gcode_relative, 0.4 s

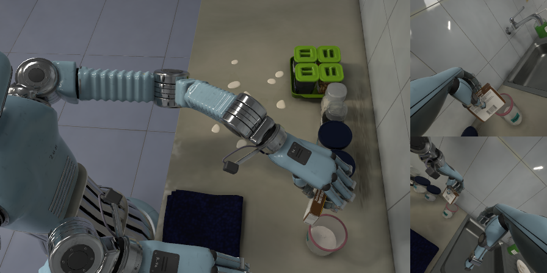R 528 -190 280, 0 0 -100, 100 0 0, 108, tips 16 23 126, 25 155 127, 7 155 127, -11 156 122, -28 156 103. L 738 -7 210, 15 -6 -99, -90 41 -16, 20, tips 16 -71 128, 25 -108 127, 6 -107 127, -12 -106 123, -28 -106 106. Camera 599 -276 919, -15 48 -86, 99 13 -10

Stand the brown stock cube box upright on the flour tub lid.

T1 G91 G1 X0.0 Y0.1 Z0.0
T2 G91 G1 X31.6 Y-34.3 Z-18.6 A0.0 B0.3 C2.2 S5.4
T2 M100 (thumb) -1.7 -0.5 0.3
